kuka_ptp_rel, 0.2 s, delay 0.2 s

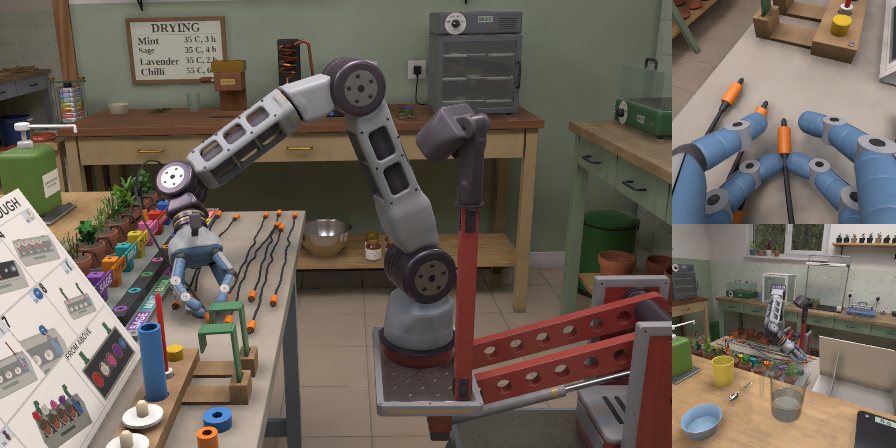R joints -19 15 107 54 71 -28, 689 340 825, -28 71 -64, 93 38 0, 24, tips 18 -21 147, 18 20 146, -18 9 144, -18 -9 144. Torso joints 77. Base. Camera 437 1382 1295, 3 -95 -30, -100 -2 -2

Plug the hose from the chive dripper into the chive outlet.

PTP_REL {A1 0.15, A2 -0.48, A3 -0.65, A4 -0.34, A5 0.76, A6 0.86}
GRIP(30.0)
